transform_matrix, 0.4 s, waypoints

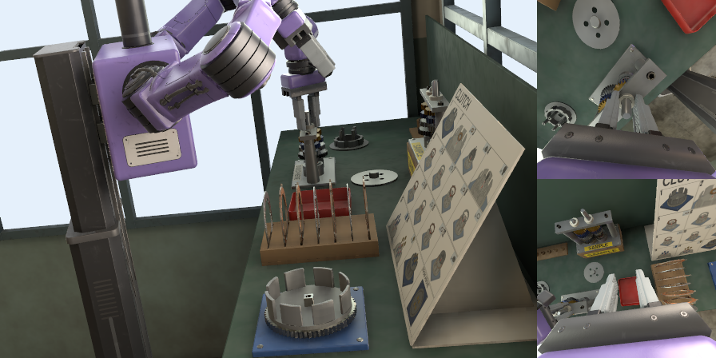R 403 -214 1125, 52 -14 -85, -26 -97 0, 34. L 408 40 956, 0 0 -100, -97 -26 0, 27. Base. Camera 85 -1526 1341, 13 94 -30, 98 -17 -13
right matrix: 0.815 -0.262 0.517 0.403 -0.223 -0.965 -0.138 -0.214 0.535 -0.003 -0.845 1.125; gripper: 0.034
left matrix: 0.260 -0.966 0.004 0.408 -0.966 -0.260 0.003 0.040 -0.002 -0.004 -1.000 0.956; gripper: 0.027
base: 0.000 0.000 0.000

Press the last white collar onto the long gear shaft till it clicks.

right matrix: 0.815 -0.262 0.516 0.403 -0.224 -0.965 -0.137 -0.214 0.534 -0.004 -0.845 1.125
left matrix: 0.260 -0.966 0.004 0.408 -0.966 -0.260 0.003 0.040 -0.001 -0.004 -1.000 0.957; gripper: 0.057
